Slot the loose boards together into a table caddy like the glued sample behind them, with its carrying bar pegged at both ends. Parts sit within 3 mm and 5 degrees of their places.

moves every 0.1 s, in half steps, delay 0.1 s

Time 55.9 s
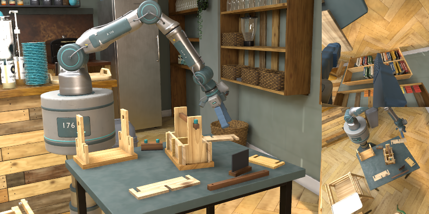C512 R576611690544589508519482597080e487479687

R451496473500470527500
R447494467497470528500
R443492458497472528500
R440490450496472530500
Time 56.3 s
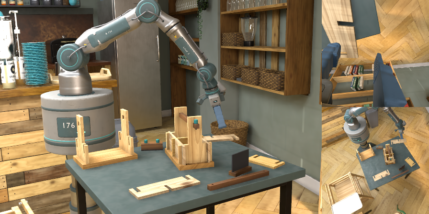C512 R566610683524596515500484599080e486478681

R438488446495474529500
R441488448494478526500
R455496460495484520500
R472504475495490513500
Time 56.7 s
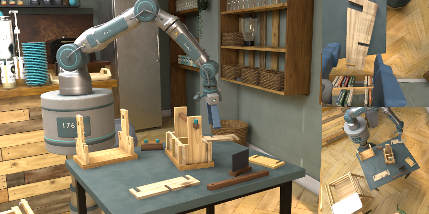C512 R554608672503599515486486598080e485477675

R487508491498496508500
R494506499
R497504501
hold
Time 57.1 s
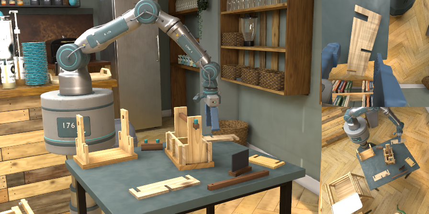C512 R552610670498599514483486598080e486479673

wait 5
R498496504
hold
hold
R496498503
hold
R499500502
R500508500
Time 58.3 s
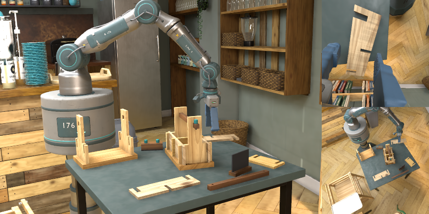C512 R552610670498599514483486598080e486479674

R501520498
R502534496498500499500
R504542497
R501542498
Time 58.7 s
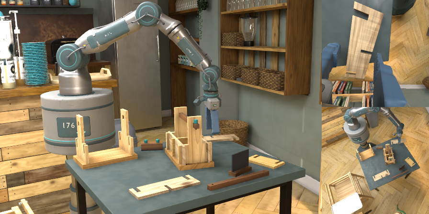C512 R552615669498599513483487598080e487483673

R498534499500500500500
R498522499
R498510499
hold
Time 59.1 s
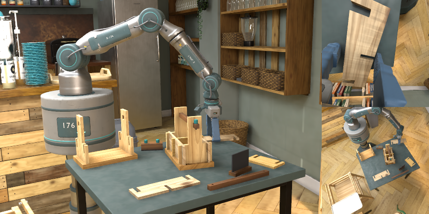C512 R553623669498599513483487598080e490489672

R498500499500500500478
hold
hold
hold
